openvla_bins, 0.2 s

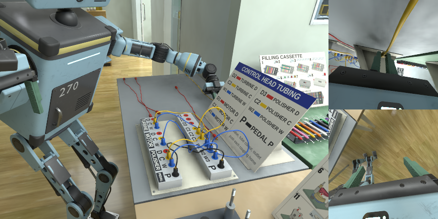R -300 22 411, -1 88 47, -37 43 -82, 110. L 293 -33 1120, 16 89 -42, 98 -9 19, 14. Base. Camera 525, 1 -88 -47

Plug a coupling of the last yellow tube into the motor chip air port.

128 128 128 128 128 128 255 118 104 108 145 145 140 0 128 128 128
